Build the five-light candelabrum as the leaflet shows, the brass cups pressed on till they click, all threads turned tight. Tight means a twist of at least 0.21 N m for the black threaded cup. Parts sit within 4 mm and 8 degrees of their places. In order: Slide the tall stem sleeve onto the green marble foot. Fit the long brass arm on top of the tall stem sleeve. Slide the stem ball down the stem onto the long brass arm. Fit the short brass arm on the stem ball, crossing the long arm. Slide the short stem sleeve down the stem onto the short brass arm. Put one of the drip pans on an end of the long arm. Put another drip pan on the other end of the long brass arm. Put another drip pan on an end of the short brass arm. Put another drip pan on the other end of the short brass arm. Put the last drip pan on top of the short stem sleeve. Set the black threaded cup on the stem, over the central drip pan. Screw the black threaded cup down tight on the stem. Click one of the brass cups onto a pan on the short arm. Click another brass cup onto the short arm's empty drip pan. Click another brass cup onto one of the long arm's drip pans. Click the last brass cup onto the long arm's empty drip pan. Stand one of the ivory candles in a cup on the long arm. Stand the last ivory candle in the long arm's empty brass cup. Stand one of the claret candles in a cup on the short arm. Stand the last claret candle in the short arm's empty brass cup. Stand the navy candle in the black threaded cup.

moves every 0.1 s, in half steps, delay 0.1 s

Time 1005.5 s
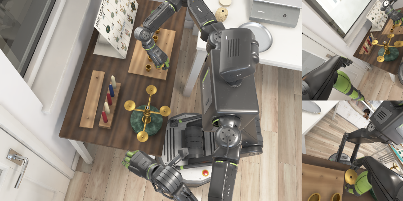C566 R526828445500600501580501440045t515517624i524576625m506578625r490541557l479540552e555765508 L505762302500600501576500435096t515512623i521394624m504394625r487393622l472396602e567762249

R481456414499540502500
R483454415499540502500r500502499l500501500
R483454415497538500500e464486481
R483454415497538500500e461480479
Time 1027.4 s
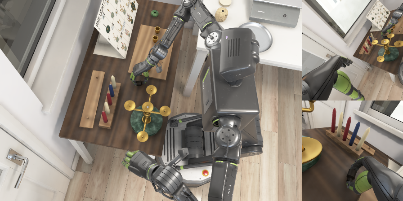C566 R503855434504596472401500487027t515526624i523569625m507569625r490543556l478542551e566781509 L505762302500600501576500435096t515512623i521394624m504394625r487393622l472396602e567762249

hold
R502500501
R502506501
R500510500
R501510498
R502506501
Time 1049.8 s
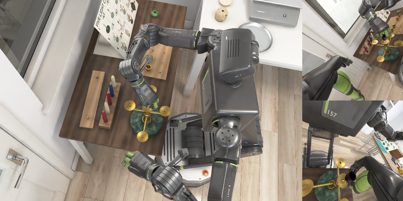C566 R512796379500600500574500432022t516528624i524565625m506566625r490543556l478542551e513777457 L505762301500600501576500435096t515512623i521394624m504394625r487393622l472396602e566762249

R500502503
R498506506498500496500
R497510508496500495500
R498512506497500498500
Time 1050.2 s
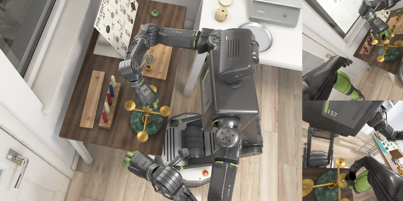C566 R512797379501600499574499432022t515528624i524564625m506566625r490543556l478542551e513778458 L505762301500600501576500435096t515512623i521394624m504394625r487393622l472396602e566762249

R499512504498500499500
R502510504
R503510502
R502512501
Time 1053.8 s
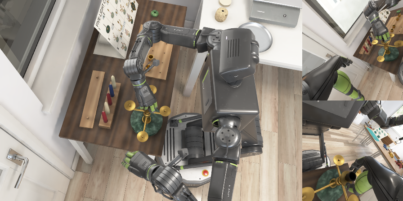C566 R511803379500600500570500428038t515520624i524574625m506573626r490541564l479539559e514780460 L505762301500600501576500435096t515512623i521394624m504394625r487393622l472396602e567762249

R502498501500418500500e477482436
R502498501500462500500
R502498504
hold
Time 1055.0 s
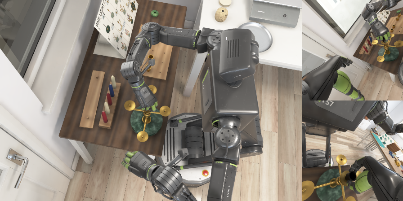C566 R511804379500600501550501413023t514528624i524566625m507567625r490541563l479539558e516780466 L505762302500600501576500435096t515512623i521394624m504394625r487393622l472396602e566762249

R504498501497606500500t503513497i499494499m499491497r500500497
R503498500499604502500i499494498l500500498
R502496501499602502500t503515496i499492498m499490497r500500497l500500498e508500513
R502498501499602502500l500500498
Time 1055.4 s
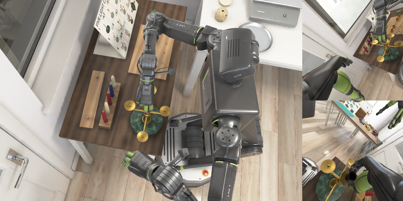C566 R512804379500600501474501403023t515528624i524566625m506567625r490541560l479540555e520778474 L505762301500600501576500435096t515512623i521394624m504394625r487393622l472396602e566762249

R502498501497602500500
R502496501497586500500r500501497l500501498
R502496501497546500500
R502496501499514502500t502514496i499493498m500492497l500501498
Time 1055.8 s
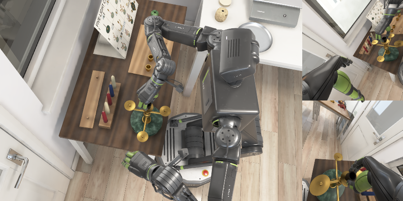C566 R512804379500600500426500433023t515528624i524565625m506566625r490541557l478541552e517778468 L505762301500600501576500435096t515512623i521394624m504394625r487393622l472396602e566762249

Rt502510498i499495499m501494498r500501499
Rl500501499
Rm500494498r499502499
hold
hold
R504496501
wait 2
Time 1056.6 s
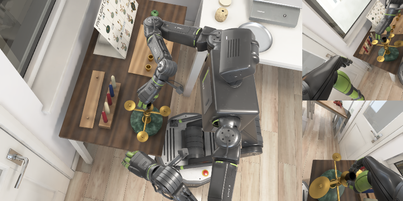C566 R512804379499600500425500434023t515527624i524566625m506566625r490543556l478542551e517778468 L505762301500600501576500435096t515512623i521394624m504394625r487393622l472396602e566762249

hold
R503496502500500500500t501507498i500497499m500496499
R503496502500492500500t500501500i500499500m500499500
R503496502501456498500t500498500i500502500m500502500
R503496502501416498500t500496500i500504500m500504500
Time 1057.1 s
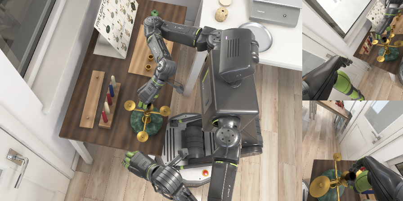C566 R512803379500600501435501424026t515526624i524567625m506568626r490543556l478542551e518778470 L505762301500600501576500435096t515512623i521394624m504394625r487393622l472396602e567762249

R502498504500400500500t500494500i500507500m500506500r500499501l500499501
R501498506500400500500m500505499r500499502l500500503
R499498504500398500500i500503500r500498506l500499504
R499498502500396500500m500501500r500499504l501497504
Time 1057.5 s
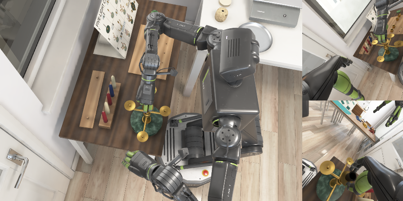C566 R512803379500600501495501400037t515521624i524573626m506573625r490542557l478542553e520778474 L505762302500600501576500435096t515512623i521394624m504394625r487393622l472396602e566762249

R502500501500394500500r500499507l501498505
R503498502500394500500
R503498502500394500500r500499503
R500498503500398500500r500500502l501500502
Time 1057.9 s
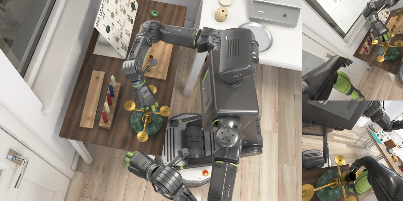C566 R512803379500600500568501427038t515520624i524573625m506574626r490541565l478539558e515779464 L505762301500600501576500435096t515512623i521394624m504394625r487393622l472396602e567762249

R500498503500434500500
R502498501500476500500
hold
hold
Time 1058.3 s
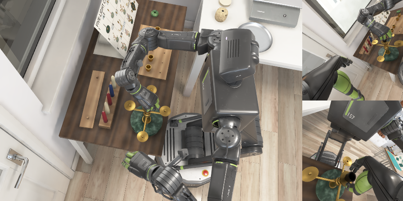C566 R511803379500600500591500459038t515520624i524573625m506574626r490541566l479539560e511778452 L505762301500600501576500435096t515512623i521394624m504394625r487393622l472396602e566762249

hold
hold
hold
R502500501
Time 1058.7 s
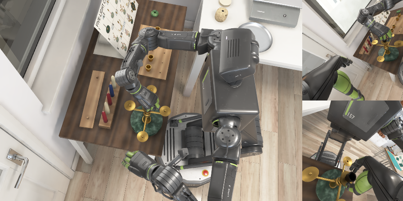C566 R511803379500600500591500459038t515520624i524573625m506574626r490541566l479539560e511778452 L505762301500600501576500435096t515512623i521394624m504394625r487393622l472396602e566762249

hold
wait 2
R502500504t500511500i500489500m500489500
R502502504500508500500t500504499i500498499m500498499r500500499l500500499
R503500502500544500500t501510498i499495499m500495498r500500498l500500498
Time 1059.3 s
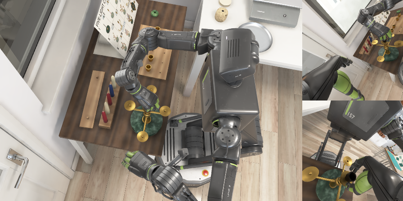C566 R511804379500600500591500458028t515525625i524568626m506569626r490541566l479539560e512778453 L505762301500600501576500435096t515512623i521394624m504394625r487393622l472396602e566762249

R503496502499584502500t500501500i500499500m500498500r500499500l501500500
R503496502499602502500t501507499i500495500m500494500r500500499l501500500
R503496502497606500500t502513497i499492499m500492498r500500497l500500498
R502498501497606500500t502517495i499492498m500491496l500500497
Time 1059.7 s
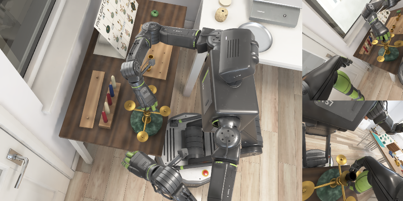C566 R511804379500600501558501418025t514527624i524566625m506568626r490540566l479539559e515780464 L505762301500600501576500435096t515512623i521394624m504394625r487393622l472396602e566762249

R502498501499604502500m500491496r500500497
R502498501499602502500i499492498m500490497r500500497l501501498
R502496501497602500500l501501498e502498504
R502496501498602499500r500500497l501501498
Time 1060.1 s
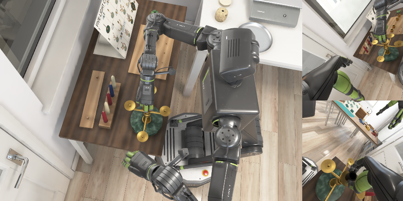C566 R512804379499600501484501401022t514529624i524565625m506567625r490540562l479539556e520778475 L505762301500600501576500435096t515512623i521394624m504394625r487393622l472396602e567762249

R500496500498598499500m499490496l500500498
R500496500499568502500r500501497l500500498
R502496501499528502500
Rt503516496r500501498l500501498
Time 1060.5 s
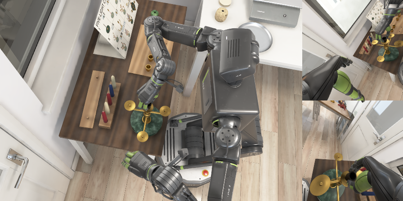C566 R512804379500600500425500433022t514528624i524565625m506566625r490541558l479540553e517778468 L505762301500600501576500435096t515512623i521394624m504394625r487393622l472396602e566762249

R500496503
hold
Rt502516496r500501499l500501499
Rt501510498i499495499m500495498
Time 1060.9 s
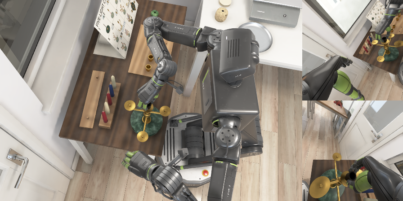C566 R512804379500600500425500434022t515528624i524565625m506566625r490542556l478542551e517778468 L505762301500600501576500435096t515512623i521394624m504394625r487393622l472396602e566762249

R502496501t500502500i500499500m500499500r500500501l500500501
R502496501500484500500t500498500i500502500m500502500r500499501l500499501
R503496502500442500500t500497500i500504500m500504500
R505498504500410500500t500494500i500508500m500507500r500500501l500499501
R502498504500400500500t500494500r500500503l501498503
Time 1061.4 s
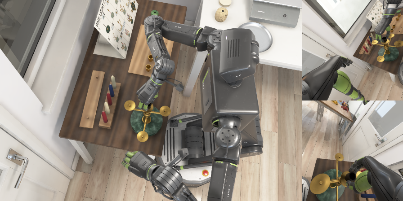C566 R512803379500600501447501415029t515525625i524568626m506569626r490541557l478541552e519778474 L505762301500600501576500435096t515512623i521394624m504394625r487393622l472396602e566762249

R500498503500398500500t500496500i499504500r500499503l501499506
R500500503500396500500i499501500m501500500r500499506
R502500501500396500500l500500503
R503498502500394500500r500500504l500500502
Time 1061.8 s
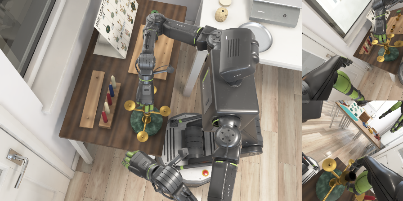C566 R511804379499600501521501402038t515520625i524574626m506573626r491540562l479539557e518779470 L505762301500600501576500435096t515512623i521394624m504394625r487393622l472396602e566762249

R502498504500394500500
R500498503500394500500r500500502
R502498501500408500500l501500501
R503496502500448500500
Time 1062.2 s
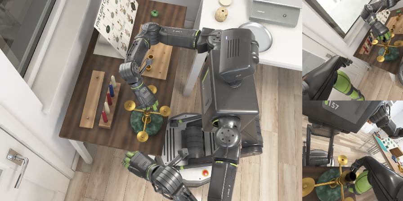C566 R511804379500600500584500446038t515520625i524574626m507573626r491540566l478539559e512778454 L505762301500600501576500435096t515512623i521394624m504394625r487393622l472396602e566762249

R503498502502482501500
hold
hold
hold
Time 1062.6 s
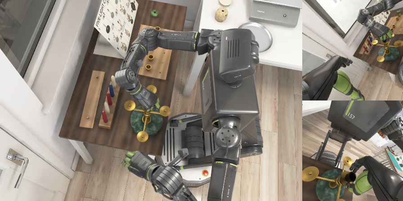C566 R511803379500600500591500459038t515520625i524574626m507573626r491540566l479539559e511778452 L505762301500600501576500435096t515512623i521394624m504394625r487393622l472396602e566762249

Rt500503500i500497500m500497500
R502500501500508500500t500510500i500490500m500491500
R502500501500548500500t500506499i500496499m500497499r500500499
R503500502499588502500t500504500i500495500m500495500r499500500
